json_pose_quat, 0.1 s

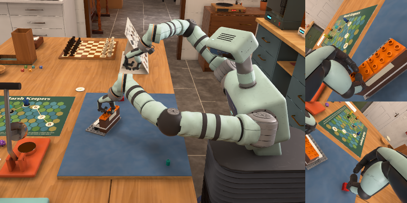R 591 -203 239, 0 0 -100, 99 -17 0, 0, tips 15 31 90, 15 48 92, 5 36 62. L 695 -45 99, 0 -1 -100, -94 35 0, 0, tips 15 -29 90, 16 -46 91, 5 -36 62. Base. Camera 535 1021 775, -3 -87 -50, -100 2 3
{"right": {"position": [0.591, -0.203, 0.239], "rotation": [0.001, -0.765, -0.644, 0.000], "gripper": 0.000, "thumb": [0.015, 0.031, 0.090], "index": [0.015, 0.048, 0.092], "middle": [0.005, 0.036, 0.062]}, "left": {"position": [0.695, -0.045, 0.099], "rotation": [0.002, 0.569, -0.822, 0.002], "gripper": 0.000, "thumb": [0.015, -0.029, 0.090], "index": [0.016, -0.046, 0.091], "middle": [0.005, -0.036, 0.062]}, "base": [0.000, 0.000, 0.000]}

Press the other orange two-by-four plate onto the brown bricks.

{"right": {"rotation": [0.001, -0.765, -0.644, 0.001], "index": [0.016, 0.048, 0.092], "middle": [0.005, 0.037, 0.063]}, "left": {"position": [0.695, -0.044, 0.091], "rotation": [0.003, 0.569, -0.822, 0.001], "thumb": [0.016, -0.032, 0.088], "index": [0.017, -0.042, 0.089], "middle": [0.005, -0.036, 0.060]}}
